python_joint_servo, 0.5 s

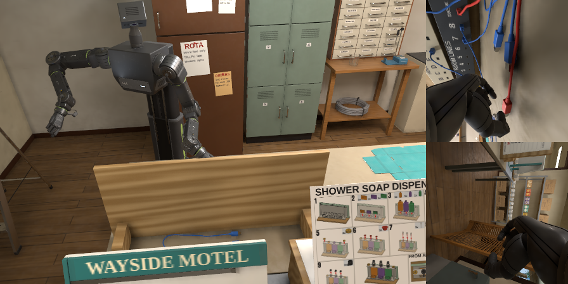R joints 76 80 -111 129 -1 -44 31, 471 -311 186, 55 -47 -69, 65 76 -1, 15, tips 14 20 91, 14 59 92, 5 37 63, -8 33 55, -18 33 50. L joints -25 3 28 109 -41 -67 16, 211 520 21, -51 53 -68, -72 -70 0, 16, tips 14 -19 91, 14 -59 91, 5 -37 63, -8 -34 56, -18 -33 50. Torso joints 817. Base. Camera 1368 1072 1019, -75 -38 -54, -43 90 -4
right.servo_j([1.333, 1.388, -1.932, 2.257, -0.020, -0.777, 0.534])
right.gripper.move(0.015)
right.move_thumb(0.014, 0.020, 0.091)
right.move_index(0.014, 0.059, 0.092)
right.move_middle(0.005, 0.037, 0.063)
right.move_ring(-0.008, 0.033, 0.055)
right.move_little(-0.018, 0.033, 0.050)
left.servo_j([-0.441, 0.051, 0.481, 1.910, -0.716, -1.164, 0.281])
left.gripper.move(0.016)
left.move_thumb(0.014, -0.019, 0.091)
left.move_index(0.014, -0.059, 0.091)
left.move_middle(0.005, -0.037, 0.063)
left.move_ring(-0.008, -0.034, 0.056)
left.move_little(-0.018, -0.033, 0.050)
torso.move(0.817)
base.move(0.000, 0.000, 0.000)

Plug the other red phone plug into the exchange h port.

right.servo_j([1.332, 1.387, -1.932, 2.256, -0.023, -0.777, 0.536])
right.move_ring(-0.008, 0.034, 0.055)
left.servo_j([-0.472, 0.112, 0.426, 1.845, -0.704, -1.151, 0.383])
left.move_index(0.014, -0.060, 0.091)
left.move_middle(0.005, -0.037, 0.062)
left.move_little(-0.017, -0.033, 0.050)
